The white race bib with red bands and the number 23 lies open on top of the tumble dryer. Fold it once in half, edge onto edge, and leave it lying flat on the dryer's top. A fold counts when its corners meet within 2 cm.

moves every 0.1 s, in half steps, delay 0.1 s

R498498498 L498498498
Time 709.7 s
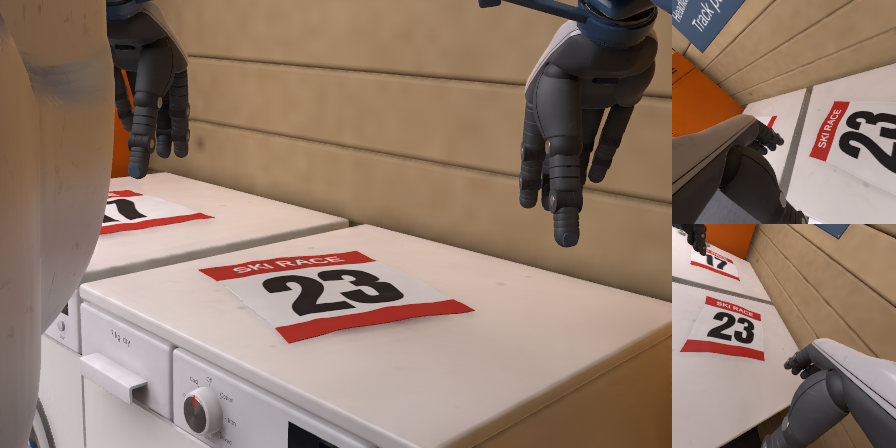C514 R551541453500600500509500600136t521485675i530648677m506649678r482650673l460647646e597508326 L442539508500600500492500400136t521516675i530351677m506351678r482350673l460353646e330508456

R492500501500502500500t500503501i500497501m500496500r500496500l500497501 L502500500500504500500t500497501i500503501m500504500r500504500l500503501
R485504507500508500500t500507501i500493501m500493500r500493500l500495503 L508506507500508500500t500493501i500507501m500507500r500507500l500505503
R479508512500512500500t500510501i500490501m500490500r500490500l500493504 L511510511500510500500t500490501i500510501m500510500r500510500l500507504
R477510514500512500500t500511500i500490500m500489500r500490500 L513512513500512500500t500489500i500510500m500511500r500510500l500506503
R475508514502512500500t500510500i500491500m500489500r500490500l501494503e517446537 L513510513502514498500t500490500i500509500m500511500r500511500l500506503
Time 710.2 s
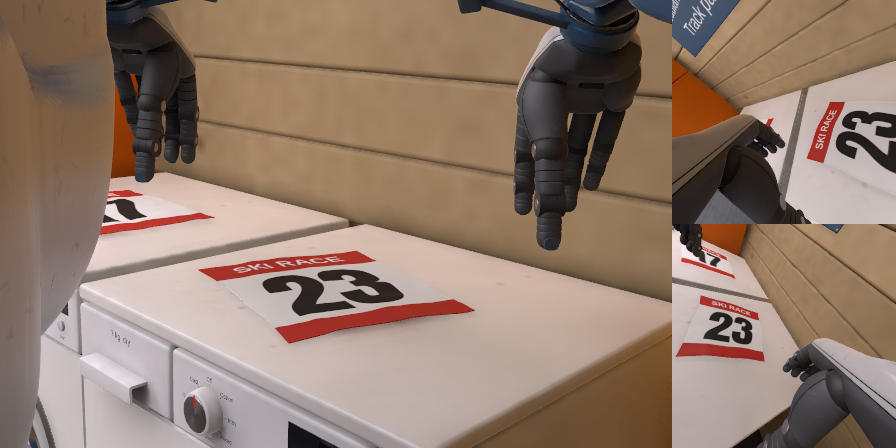C514 R548543455500600499515501599125t521494677i530639678m506640678r482641673l460641649e598505329 L444541510500600499486499401125t522507677i530361678m506360678r482359673l460359649e331508456

R475508514502512500500t500510500i500490500m500489500r500490500l501494503e519436540 L513510513502514498500t500490500i500510500m500511500r500511500l500506503
R477508512500514500500t500510500i500490500m500490500r500489500l500492503e515450543 L513510511502512498500t500490500i500510500m500510500r500511500l500506503
R481510513502514500500t500511500i500489500m500490500r500489500l500491503e499500542 L515512513500512498500t500489500i500511500m500511500r500510500l501507503
R479510514502514500500t500511500i500489500m500489500r500489500l500493503e487550541 L517512513500514498500t500489500i500511500m500511500r500510500l501508503
R475514514502514500500t500501500i500500499m500499500r500495500l500493502e475586542 L515512513500514498500t500499500i500500499m500501500r500505500l500509502
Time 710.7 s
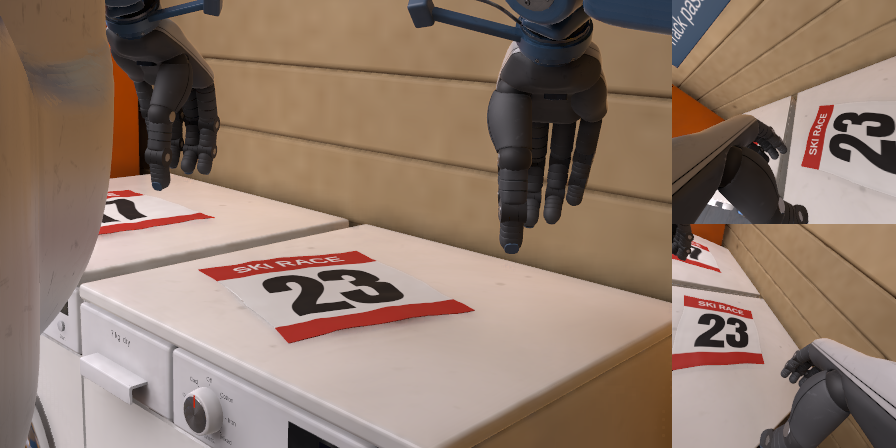C514 R543546460500600500527500596092t521510677i530622678m506623678r482623673l461629654e602494338 L448545514500600499474499403092t522490677i530377678m506377678r482376673l461369654e332508457

R475512516500514500500t500511500i500496500m500497500r500495500l500491501e470590548 L515510513502514498500t500489500i500504500m500502500r500505500l500510501
R473512516500514500500t500501500i500498500m500498500r500498500l500497500e468584548 L515512515502514498500t499500500i500502500m500502500r500502500l500499500
R466516524500520500500t500504500i500494500m500495500r500497500l500498499e457592565 L523518520502520498500t500496500i500506500m500505500r500503500l500499499
R453524535500528500500t500503500i500498500m500499500r500498500l500498500 L534526529500528498500t500498500i500502500m500501500r500502500l500503499
R443532544500534500500t501516499i500493500m500497500 L543532537500534498500t501485499i500507500m500503500
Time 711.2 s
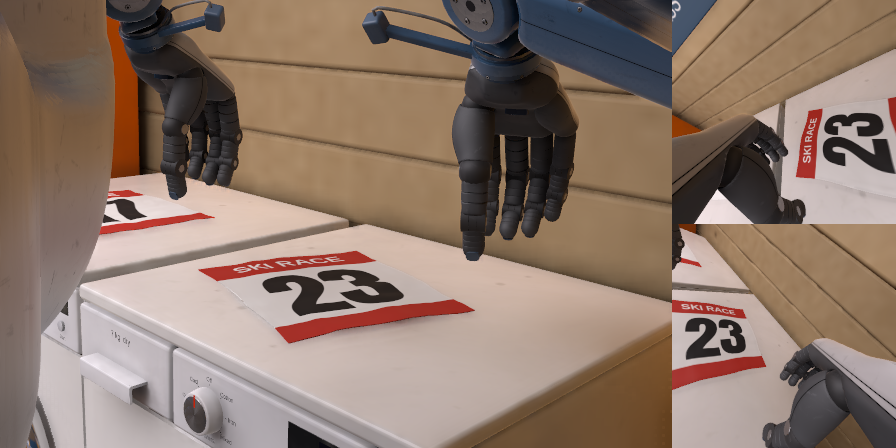C514 R535550465500600500542500591079t521517677i530616678m506617678r482617673l461621655e595515350 L454549518500600500459500409080t521484677i530384678m506383678r482383673l461377655e334509457

R438534548500536498500t500499500i500499500m500499500 L545534541502536498500t500499500i500501500m500502500l500499500
R436534547500536498500t500496500m500498500 L545536541502538498500l500501500
R434534545500538498500 L545534539502538496500
R441530540500534498500 L541528535502534496500
R453524533500526498500e439532568 L530522526504526496500
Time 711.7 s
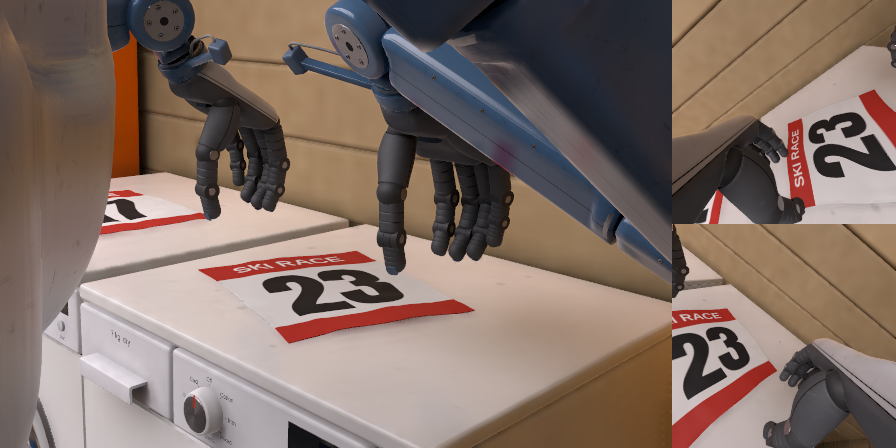C514 R520559478500600501569500572076t521518677i530615678m506616678r482616673l461619655e574539376 L467559529500600499431499428076t521482677i530385678m506385678r483384673l461381655e344509459

R462518525500520500500e477490560 L525516520504520496500
R464516521500518500500e511446565 L523514518502518496500
R466516522500518500500e525418572 L523514520502518498500
R468516524500520502500e518412576 L522516522502518498500
R466518524498520502500e506420577 L525518520502520498500
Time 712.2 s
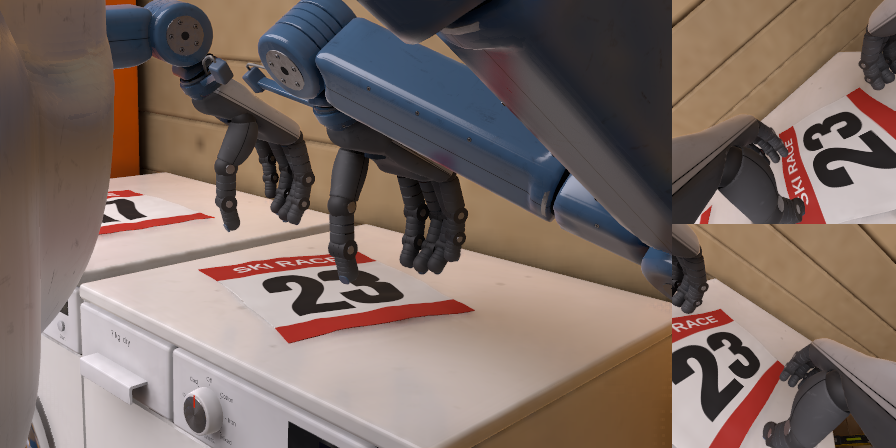C514 R510565485501600501581498558076t522518677i530615678m506615678r482616673l461619655e569534393 L474564535500600500418500442076t521482677i530385678m506385678r483384673l461382655e353509460

R468514522498518502500e495434570 L521516520502518498500
R473510518500514502500e490450555 L517510515502514498500
R483504511500510502500e491468535 L511504509502510498500
R492500501 L504500500
hold
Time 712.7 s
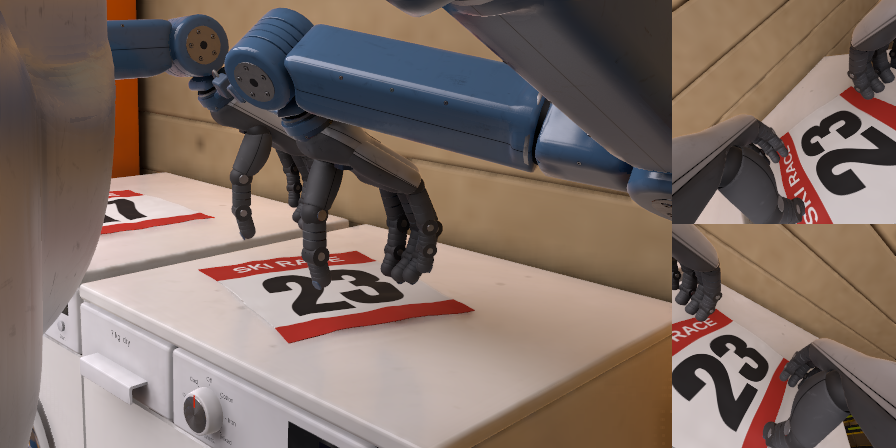C514 R505568490501600501589499546076t522518677i530615678m506615678r482616673l461619655e569519408 L479568540501600500411501454076t521482677i530385678m506385678r483384673l461382655e363509460

hold
hold
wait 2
R496496498 L494496498
hold
hold
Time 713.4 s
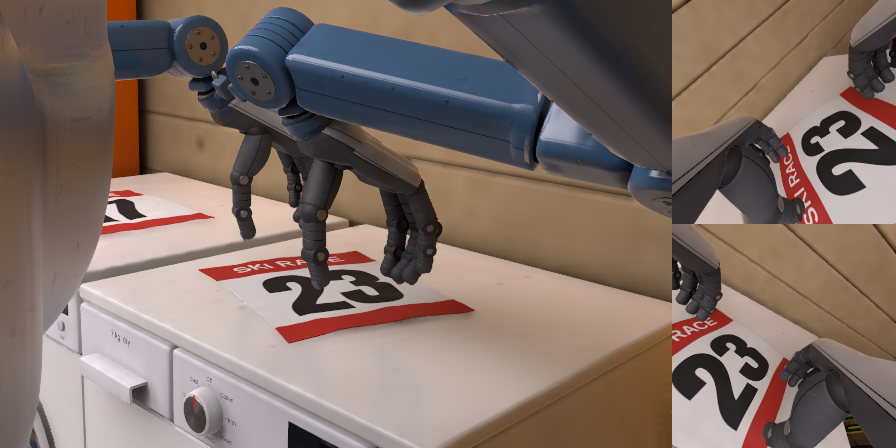C514 R505568490500600500589500547076t522518677i530615678m506615678r482616673l461619655e569518408 L479568540501600501411501454076t521482677i530385678m506385678r483384673l461382655e362509460

hold
R504502504500498498500 L504502500500498500500
R511508509 L508508503
R519518515500496500500 L516518507500494500500
R525526518500494500500 L519526509500492500500
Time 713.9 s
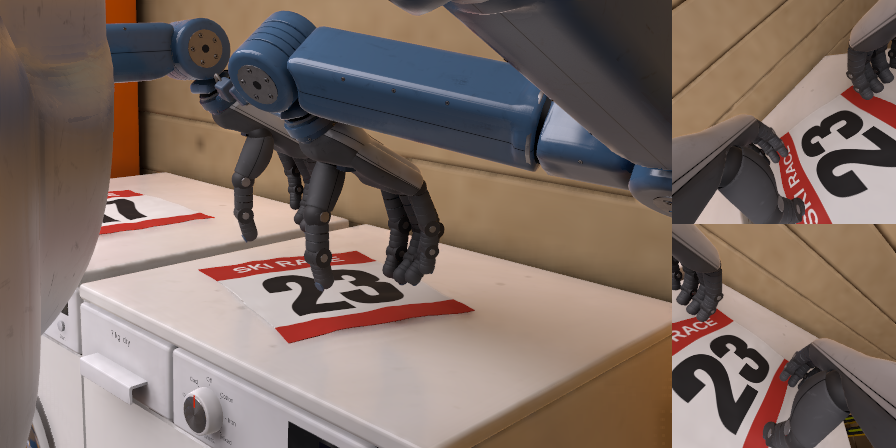C514 R506569491501600500588499548076t522518677i530615678m506615678r482616673l461619655e569518408 L479570540501600500412501452076t521482677i530385678m506385678r483384673l461382655e364509460

R525532520500494500500e509496491 L519532509500494500500
R519534515502496500500e507498492 L516534507
R509528509 L508528503502498500500
R504520502 L502520498
R500508500
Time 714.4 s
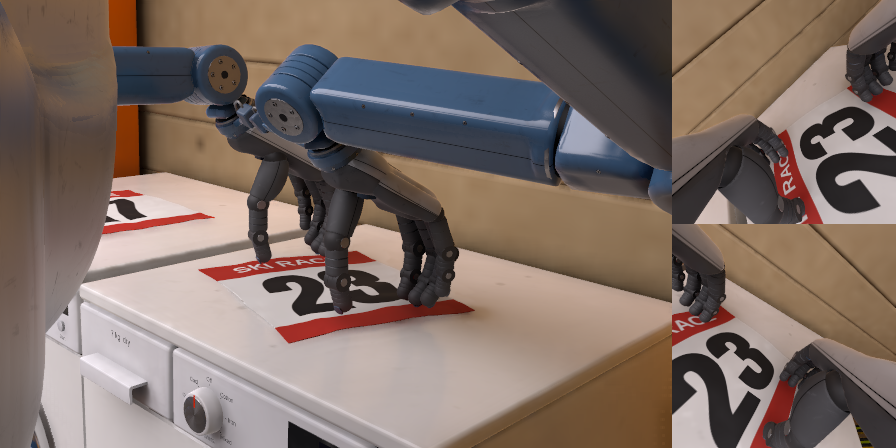C514 R511578496501600500586499551076t522518677i530615678m506615678r482616673l461619655e571518406 L484578543500600500414500449076t521482677i530385678m506385678r483384673l461382655e371511459

L496500498
hold
R498498498
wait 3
L498496496
hold
L498496498
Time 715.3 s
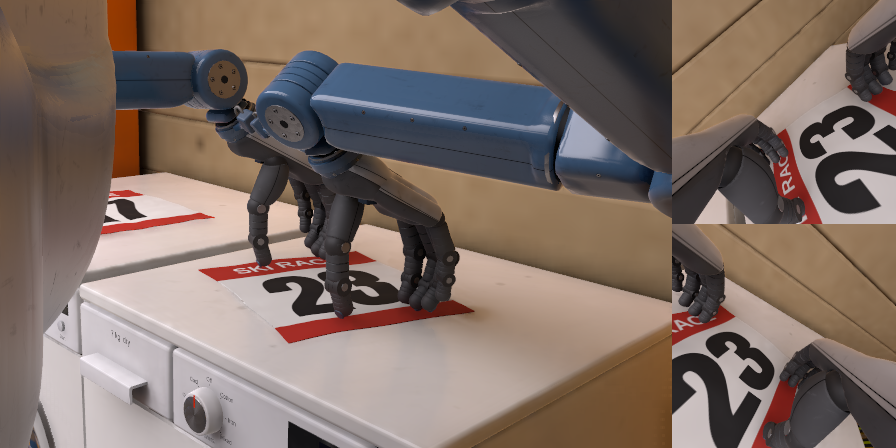C514 R512579496501600501586499551076t522518677i530615678m506615678r482616673l461619655e571518405 L484579543501600500414501449076t521482677i530385678m506385678r483384673l461382655e371512458

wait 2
R498500498 L498498496
R498502498 L498502496
R498506498 L496506498
R498508498 L496508498
R498508498 L498506498
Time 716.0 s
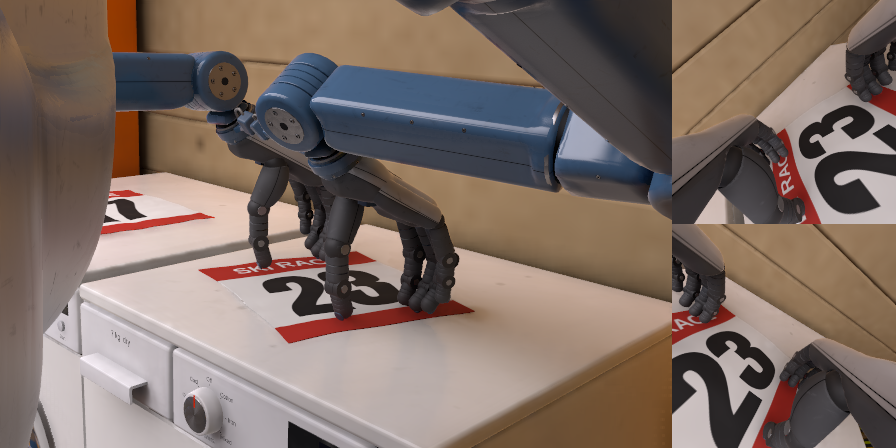C514 R512580496501600501586499551076t522518677i530615678m506615678r482616673l461619655e571519405 L484580543501600500414501449076t521482677i530385678m506385678r483384673l461382655e372512458

R498510498 L500506498
R498508498 L498508498
hold
L498508498
hold
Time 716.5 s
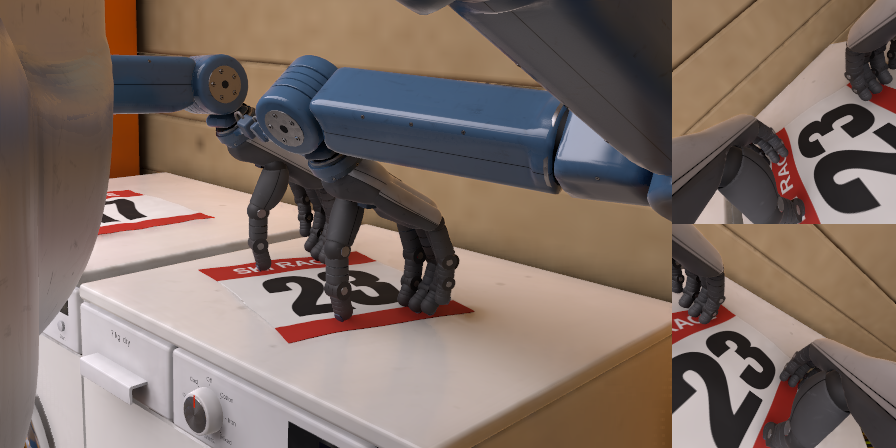C514 R512580496501600501586499551076t521518676i530615678m506615678r482616673l461619655e571519405 L484581543500600501414501449076t521483677i530385678m506385678r483384673l461382655e373513458

L498508498498500500500
Lm500499501
L496508496500500500500
Rm500500501 L496508496500500502500t501498500m500498501
R498506498
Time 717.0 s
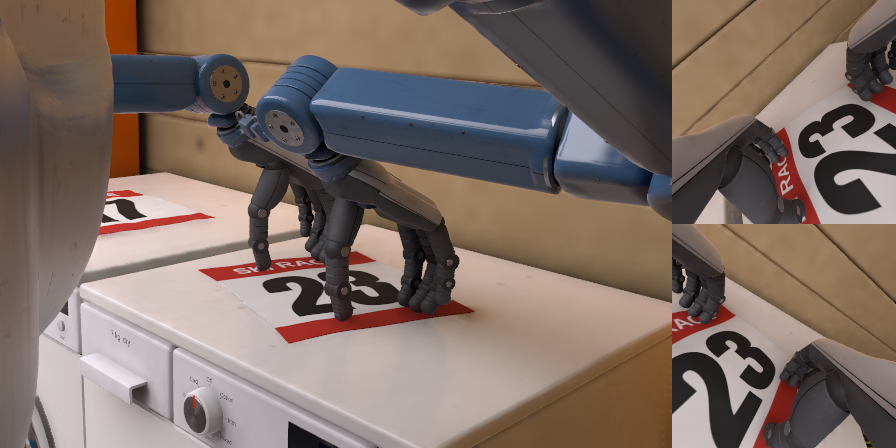C514 R512580496501600501586499551076t521518676i530615678m506615678r482616673l461619655e571519405 L484581543500600500414500449077t521483677i530385678m506386677r483384673l461382655e373513458

hold
Lm500498501
Rm500501501
hold
Lm500497501
Rt500501501
Rt500504500i500497500m500497500r500497500l500498500 Lt500496500i500503500m500502501r500503500l500504500
Rt500507500i500493500m500493500r500493500l500494500 L496508498500500500500t500493500i500507500m500506501r500507500l500508500
Rt500510500i500490500m500489500r500490500l500491500 Lt500490500i500510500m500510500r500510500l500511500
R498508496t500512500i500489500m500488500r500489500l500490500 L496508496t500488500i500511500m500512500r500511500l500511500
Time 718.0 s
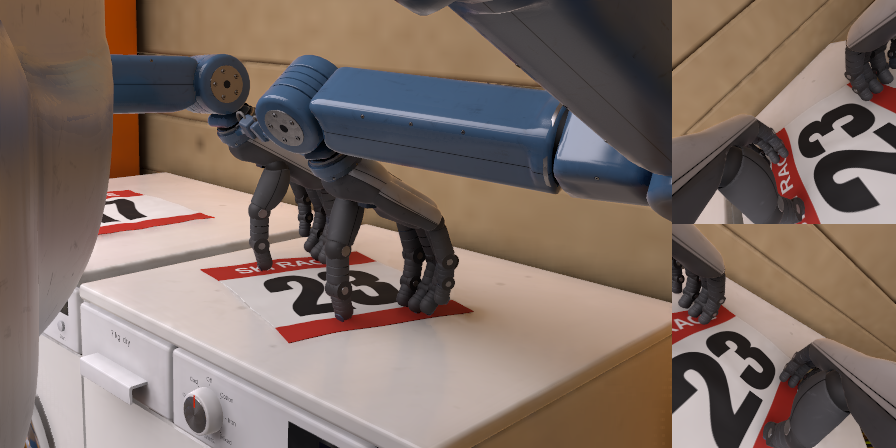C514 R512580496501600501586499551072t521519677i530612678m506613678r482613673l461616655e571519405 L484581543500600501414501449072t521481677i530388678m506387678r483387673l461386655e373513458

Rt500511500i500489500m500489500r500489500l500490500 Lt500489500i500511500m500512500r500511500l500510500
R500508498498500498500t500511500i500489500m500489500r500489500l500490500 Lt501489500i500511500m500511500r500511500l500505500
R500508498t500511500i500495500m500495500r500495500l500491500 Lt501489500i500505500m500505500r500505500l500505500
Rt500512499i500495500m500495500r500495500l500496500 Lt501490500i500505500m500504500r500505500l500505500
R500508496500500500500t501508498i500496499r500495500l500495500 L496508498500500502500t501495500i500504500m500503500
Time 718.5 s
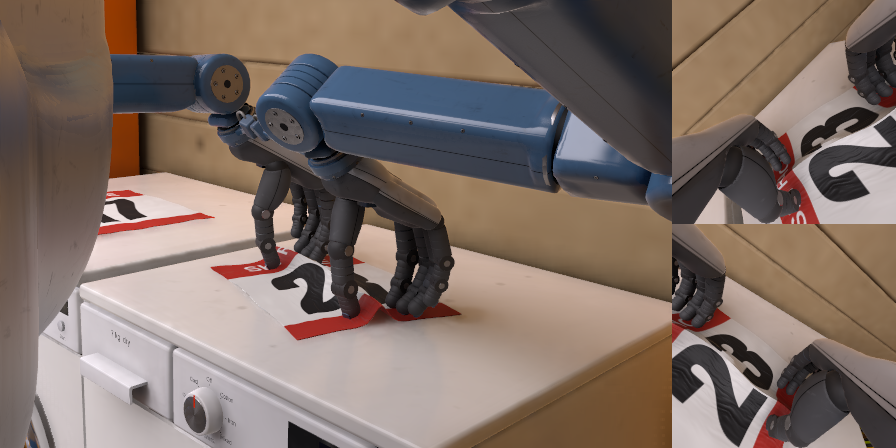C514 R511580496501600500586499551045t521530677i530596678m506596678r482596673l461600655e571519405 L484580543500600501414500449043t521468677i530403678m506404678r483403673l461399655e373512458

Rt502520495i500488497m500493498r500493500l500493500 Lt501499500i500501500m500499500
R498506496t503527492i499482496m500491498r500494500 Lt501488497i500507498m500503499r500505500l500504500
R496506496t502522494i499486497m500493498 Lt502478494i500511497m500506498r500505500l500505500
R496504498t501510498m500495500r500496500l501496500 L494506496t502477493i500512497
Rt499498502i500499501r500495500l500495500 Lt501488497
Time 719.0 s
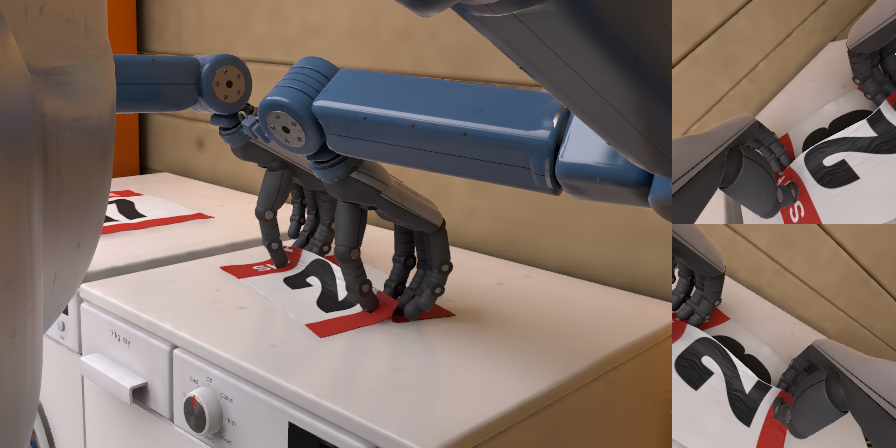C514 R512581496501600500586499551004t524558671i529580675m506586675r482589673l460592655e571519405 L484581543499600501414500449023t522453674i530409677m506408677r483409673l461406655e373512458

R496504498t499494502i501501501m500499501r500495500l500495500 L496504496t500500501i500502501m500501501r500502500l500502500
R496506496t499492503i501501501m500499501r500496500l500496500 L498506498t499508503i500498501r500502500l500503500
Rt499492503i501502502r500497500l500497500 Lt499509503i500497502r500503500l500503500
R498508498t499493503i500503502m500500502 Lt499507503r500503500l500503500
R498508498t499494502r500498500l500498500 Lt499506502i500495502m500499502
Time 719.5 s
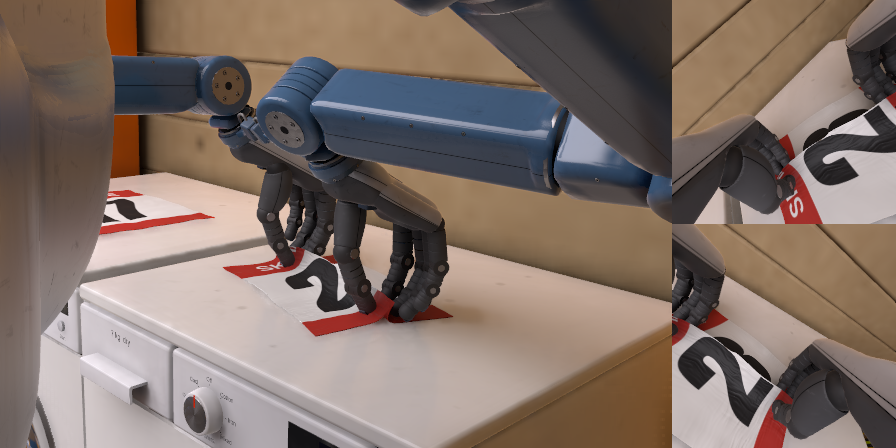C514 R512580496501600501586499551009t523552674i530580676m506584676r482582673l461585655e571519405 L484581543499600501414500449011t522447673i530417675m506413676r483413673l461410655e373513458

Ri500503501m500499501r500498500l500498500 Lr500502500l500502500
Rr500498500l500498500 Lt500505501r500502500
Rt499495501 Lt500505501
Rr500499500
Rt500497501i500501501 L496508496t500502501i500497501m500499501
R496504496498498502500t500501500i500500501m500499500 L496504496498500500500t500498500i500499501m500500501
R498500496t500502500 L496498498496500498500
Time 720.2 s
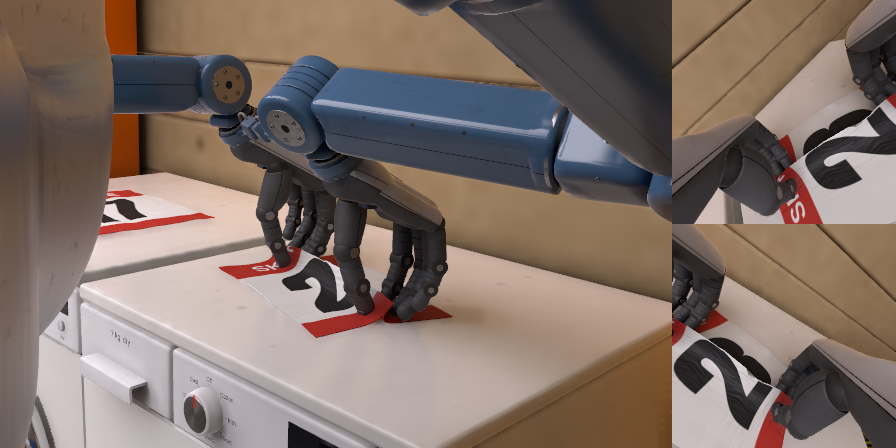C514 R512580496500600500586499551012t522549675i529580677m506583677r482579673l460582655e571519405 L484581543499600501414500449017t522452675i529415677m506413677r483417673l461413655e374512458

R498498498t500503500i500499500m500498500r500499500l501499500 L496496498t500497500m500501500l500501500
R498496498i500498499l500498500 L496494496i500501500r500501500
Rt500502500m500498500r500498500 L496494496t500498500m500501500l500502500
Rt500502500i500498500l500498500 Lt500498500i500502500m500502500r500502500
Li500502500
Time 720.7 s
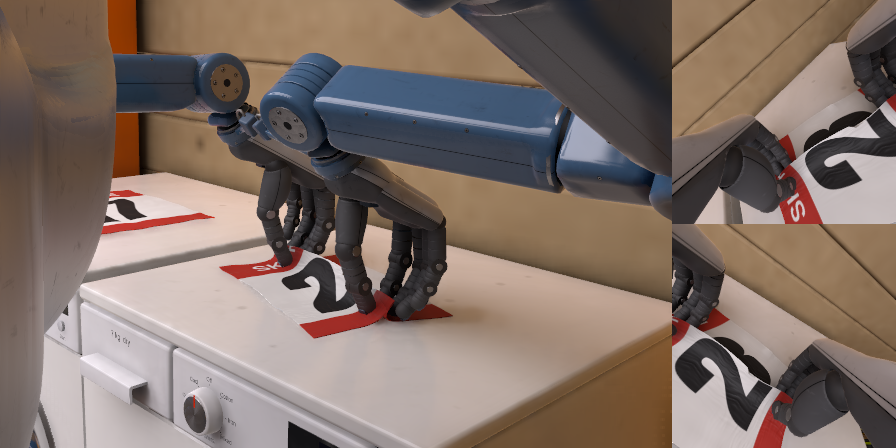C514 R512580496500600500586501551007t522552675i529579676m506580677r482577673l460580655e571519405 L484580543500600499414500449012t522448675i529416677m506414677r483417673l461415655e373513458

R498496498i500498500m500499500r500499500 Ll500501500
Rt500502500m500498500r500498500l500498500 Lt499502502i500500501m500501501r500503500l500503500
Ri500498500 Lt499500502i500502501m500503501r500505500l500504500
Rr500498500 Lt500499501i500503500m500504500l500505500
Rt500502499i500498500m500498500l500499500 Lt500495500i500506500m500505500r500505500l500505500
Rt500503499r500498500l500498500 Lt500494500i500505500m500505500r500505500l500505500
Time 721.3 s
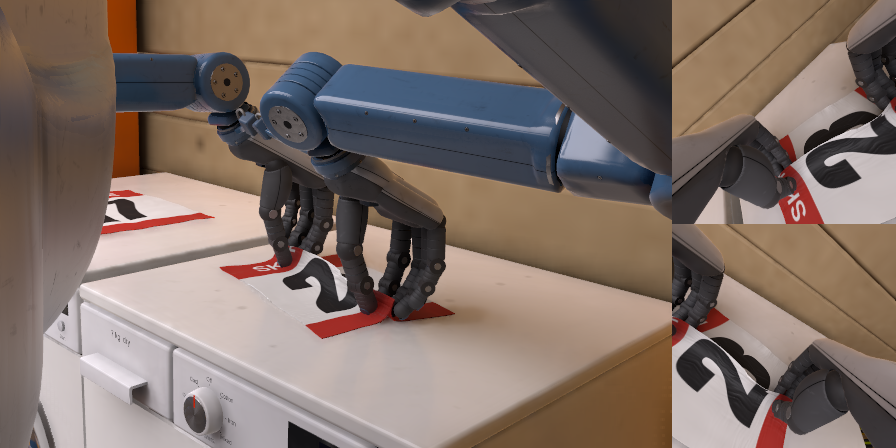C514 R512580496500600500586501551002t522554675i529577677m506578677r482575673l461577655e571519405 L484580543500600499414499449008t521448677i529419678m506418678r483423673l461419655e373512458

Ri500498499 Li500505500m500505500r500505500l500505500
Lt500495500i500506500m500505500r500504500l500505500
Rm500499500 Lt500493500i500506500m500505500
Ri500498500 Lt500496499i500508499m500506499
Lt500495498i500505498m500504499
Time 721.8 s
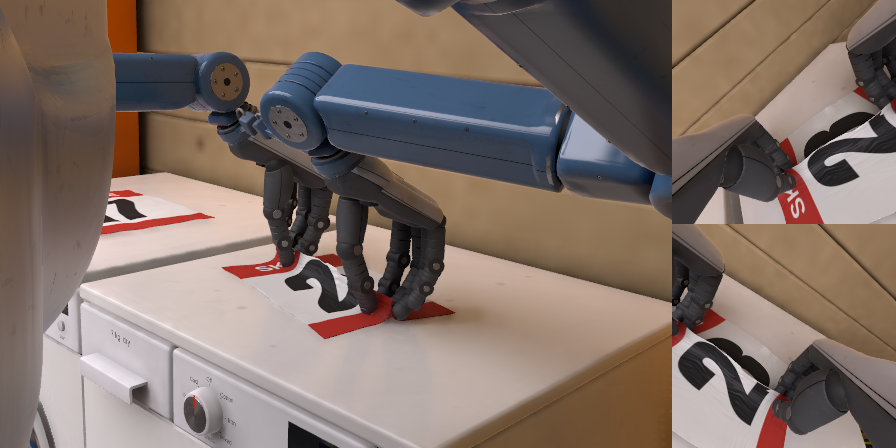C514 R512580496500600500586501551001t522554675i530576677m506577677r482573673l461575655e571519405 L484580543500600499414500449000t521444678i530424680m506424679r483429673l461427655e373512458

Lt500489496i500508497m500503498
Ri500497499r500499500 L498496498t501484496i499509497m500503498
Rm500499500
L498494496
hold
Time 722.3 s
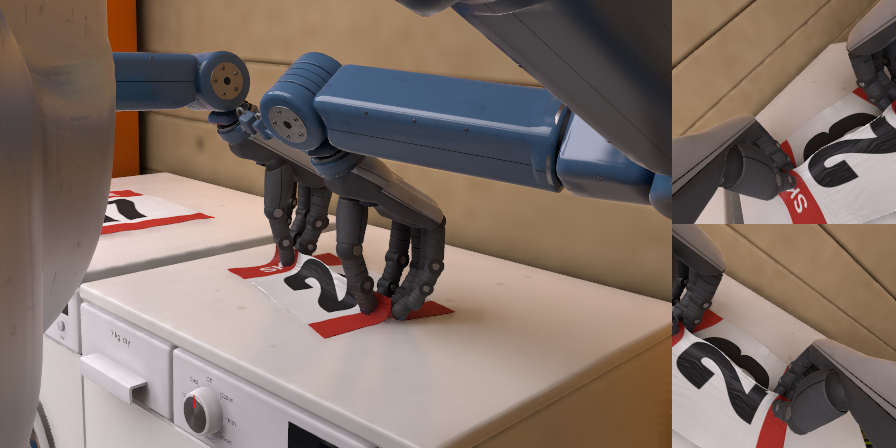C514 R512580496500600500586501551001t522554675i530576677m506576677r482572673l461575655e571519405 L484580543500600499414499449000t522444678i530424680m505426678r483430673l461428655e373512458

Rt500503500l500499500
hold
Rt500504499
Ri500497499m500498500r500499500
Rt500504499
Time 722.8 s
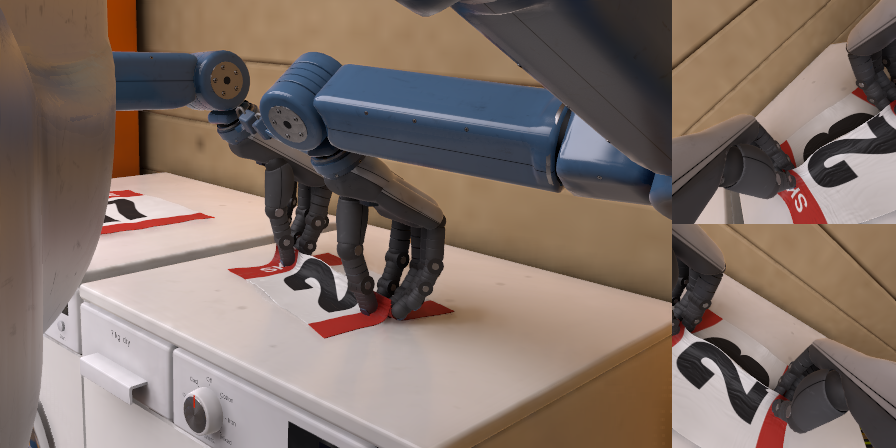C514 R512580496500600500586501551000t522554676i530576677m506576677r482572673l460575655e571519405 L484580543500600499414499449000t521444678i530424680m505426678r483430673l461428655e373512458

hold
Rl500499500
Ri499496499
hold
Rt500505499
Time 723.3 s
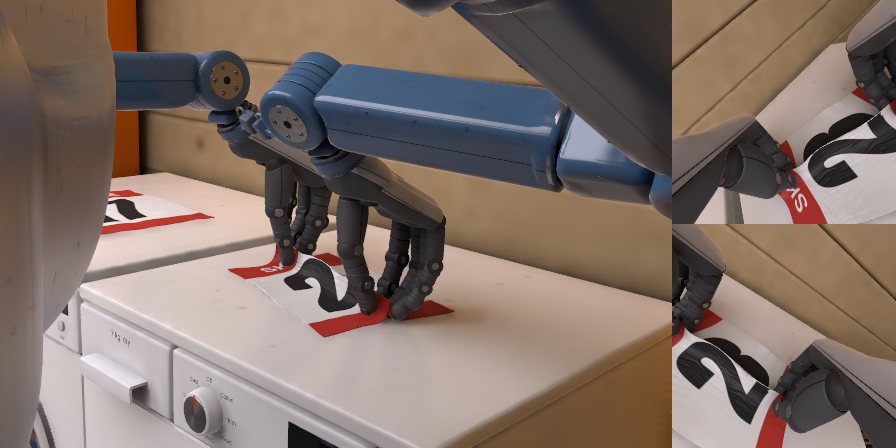C514 R512580496500600499586501551000t522554676i530576678m506575678r482571673l460574655e571519405 L484580543500600499414499449000t521444678i530424680m505426678r483430673l461428655e373512458

Rr500499500
Ri500496499
Ri500495499m500498499l501499500
hold
Rt500506498
Rm500498499
Ri500495498
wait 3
R498496498 L496496498
R498486498 L496488498
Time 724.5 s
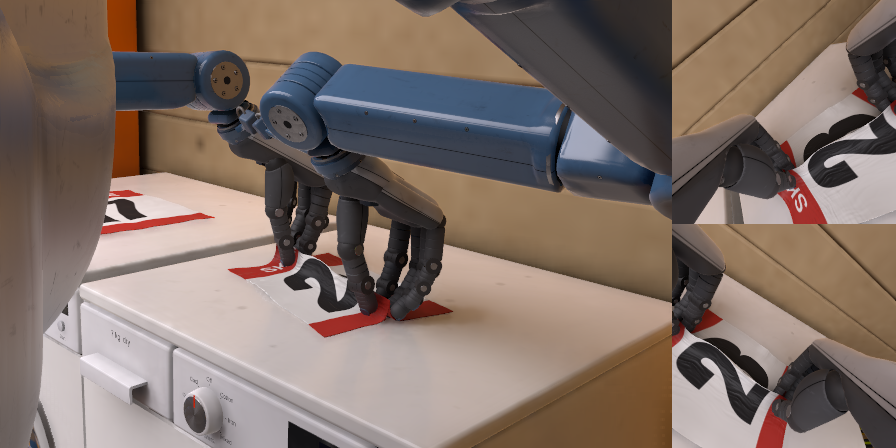C514 R512580496500600500586501551000t522554676i530575678m505575678r482570673l461573655e571519405 L484580543500600499414499449000t521444678i530424680m505426678r483430673l461428655e373512458

R498472498 L498476498
R500450498 L498454500502500500500
R500436496502502498500 L498436500502500498500
R502426498 L500426502502500496500
R504424500502500496500e503470516 L504424502502500496500
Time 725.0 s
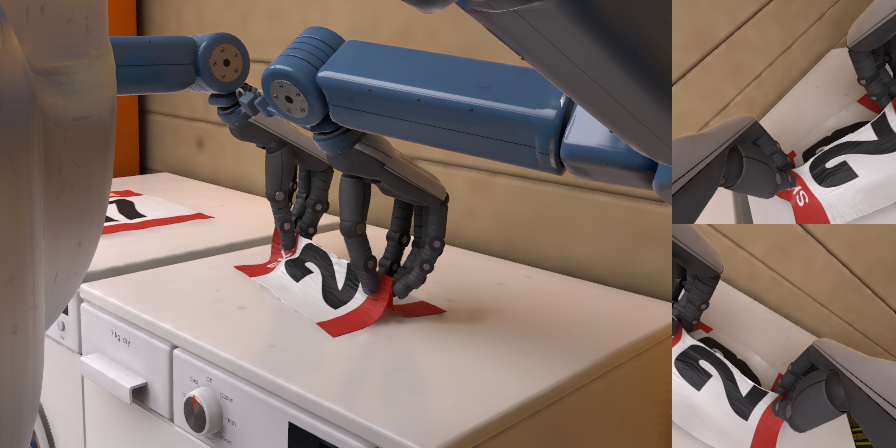C514 R512571496500600500586500551000t522554676i530575678m505575678r482570673l461573655e572516405 L484572543500600500414500449000t522443678i530424680m505427678r483430673l461428655e371509460

R510424505502498494500e505466516 L508422507502500494500
R516428505503500490500e505468516 L513426509505500492500
R523438510505500486500 L519438513507500488500
R527450514509500483500 L525450516509500485500
R523472512509500485500 L521472514509500485500
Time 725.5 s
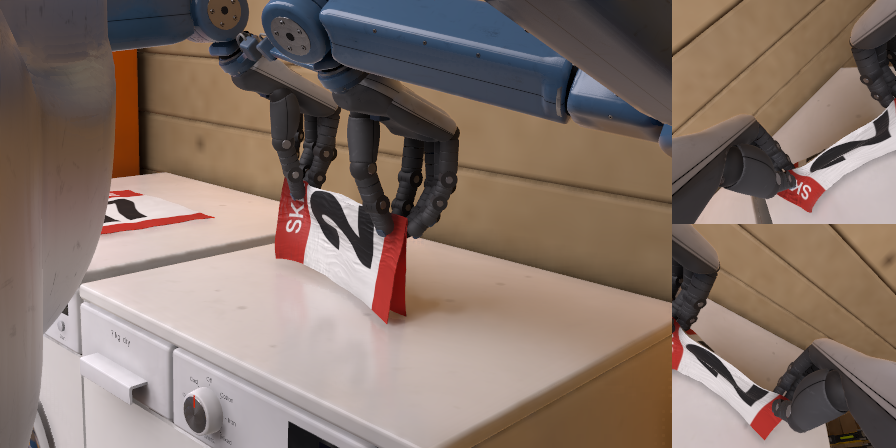C514 R516553498506600504586492551000t522554676i530575678m505575678r482570673l461573655e574508408 L488554546506600504414508449000t522443678i530424680m505427678r483430673l461428655e370503462

R516490507507500488500 L516490507507500488500
R508498503 L506498502505500492500
hold
hold
hold
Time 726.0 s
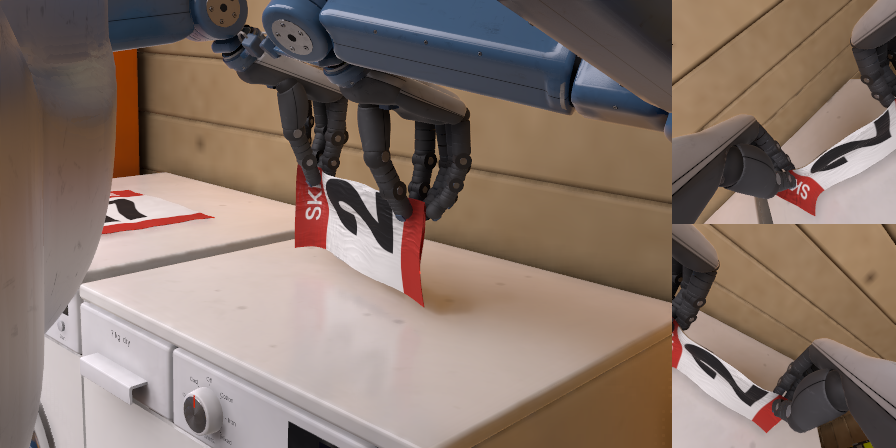C514 R521550500515599508585483550000t522554676i530575678m505575678r482570673l461573655e574507409 L492550549515598509415517450000t522443678i530424680m505427678r483430673l461428655e370505461

hold
L498498498
hold
hold
hold
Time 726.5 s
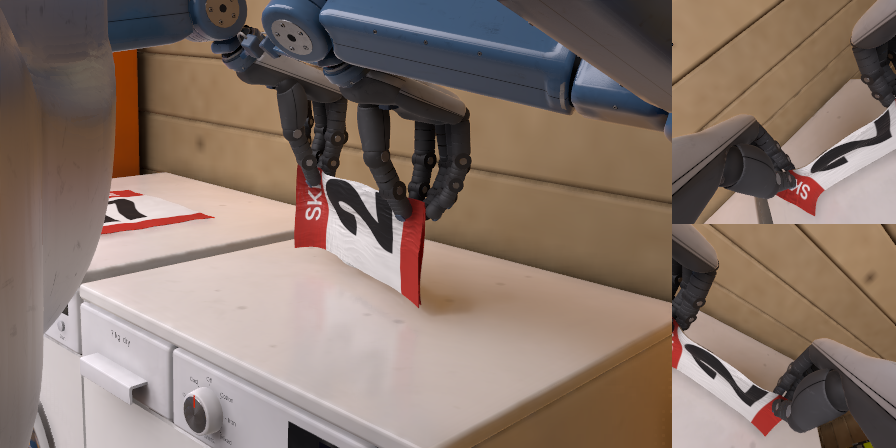C514 R521550500515599508585483550000t522554676i530575678m505575678r482570673l461573655e574507409 L492550549515598509415518450000t522443678i530424680m505427678r483430673l461428655e370505461

hold
hold
hold
hold
hold
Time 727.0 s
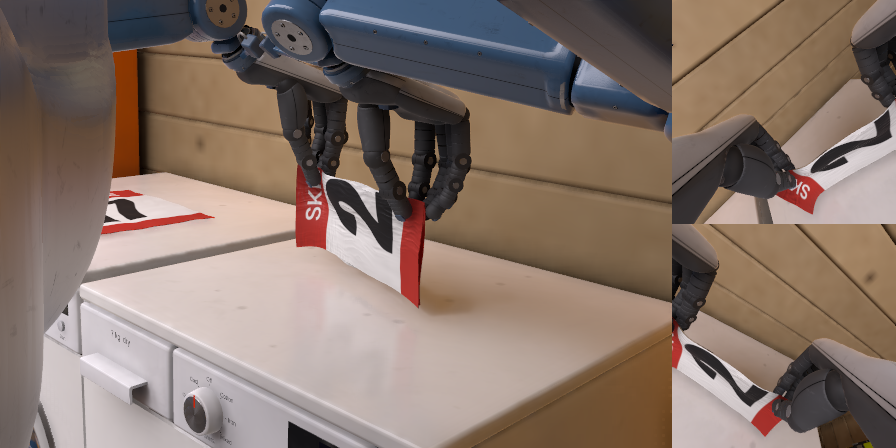C514 R521550500515599508585483550000t522554676i530575678m505575678r482570673l461573655e574507409 L492550549515598509415518450000t522443678i530424680m505427678r483430673l461428655e370505461

hold
R492506495502500498500 L492506493
R485516491502500496500 L485516489502500498500e488512497
R467528482502500494500e489492517 L469528480502500496500e462526493
R450530474504500494500e487460535 L452530472502500494500
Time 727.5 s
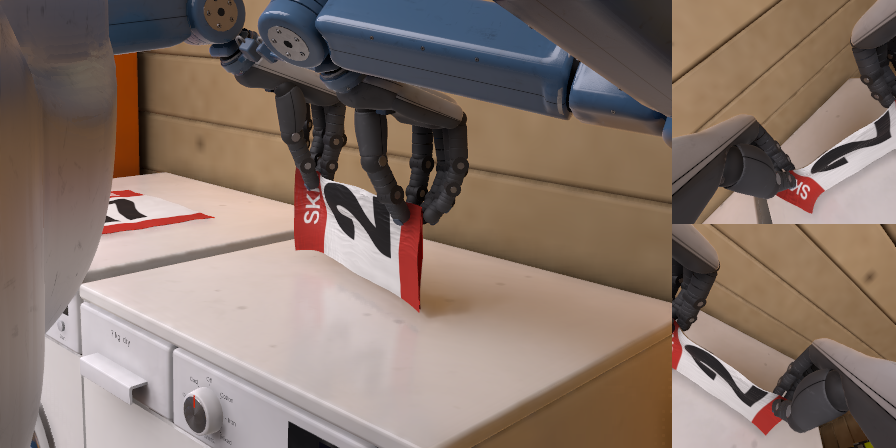C514 R520552499516598509585482550000t522554676i530575678m505575678r482570673l461573655e574508409 L491552548515598509415518450000t522443678i530424680m505427678r483430673l461428655e368506461

R438522467504500494500e486430549 L441526463502500494500
R437514461e478420556 L437516463502502494500
R437510459498500498500e469420560 L437512461
R437512459498500498500e459428561 L437514461500500498500
R439520461e452444559 L439522459500500498500
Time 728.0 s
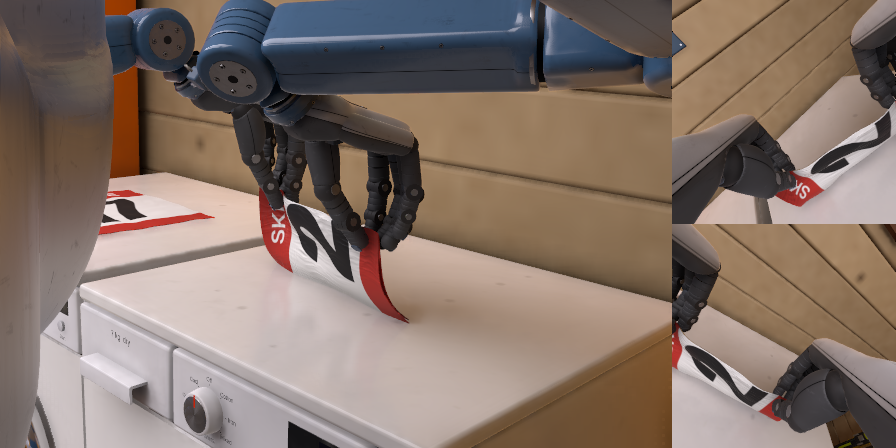C514 R506558492520597513584476549000t522554676i530575678m505575678r482570673l461573655e569492420 L477558540520597512416523451000t522443678i530424680m505427678r483430673l461428655e348515457

R441530461e448464552 L439532461
R444542466496500500500e444474550 L444544468
R450548470e446478546 L450552470
R458554475496500502500e447486540 L460558473496500502500
R465556479494500504500e460504527 L466558477496500504500
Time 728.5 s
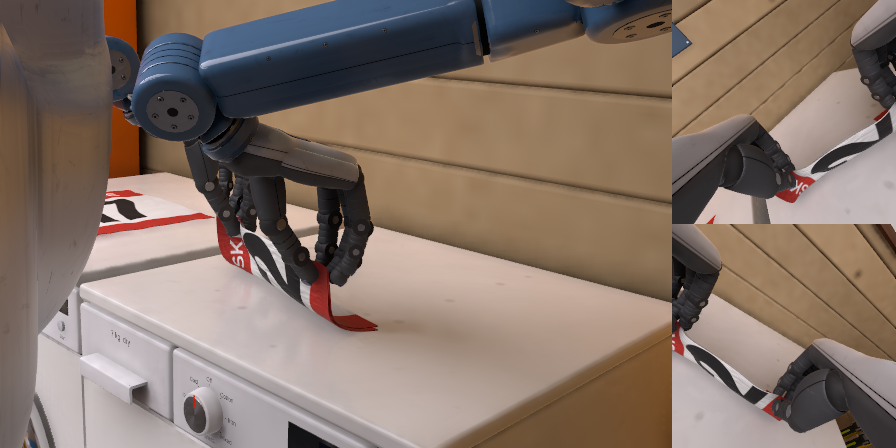C514 R492567484521597514583475549000t522554676i530575678m505575678r482570673l461573655e557482433 L463567531521597513416525451000t522443678i530424680m505427678r483430673l461428655e332522450

R475544486496500506500e477518512 L477544484496500506500
R485532489e488520505 L487532489
R492516493498500504500 L495516492
hold
L498498498
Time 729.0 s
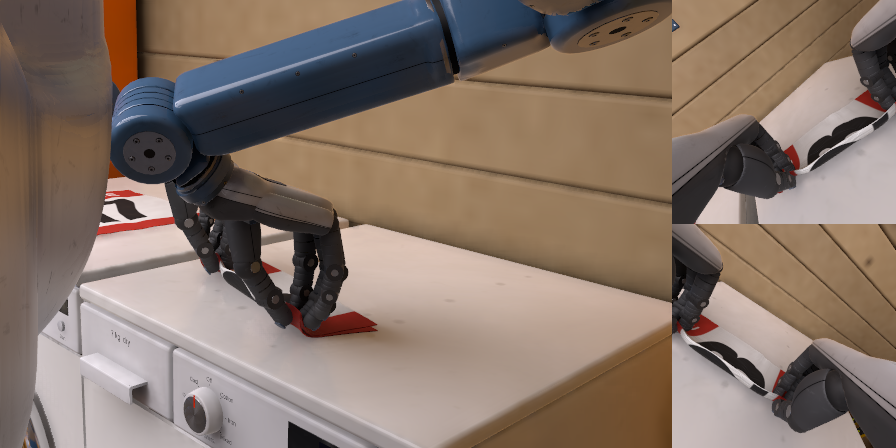C514 R486578480518598511584479550000t522554676i530575678m505574678r482570673l461573655e551485437 L458578528518598511416521450000t521444678i530424680m505427678r483430673l461428655e328526447

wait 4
L500498498
hold
L500498498
hold
hold
R494496494498500502500t500505499i499496499m500499500r500501500l499501500 L494498496498500504500t501488496i500508497m500501499r500499500l500498500
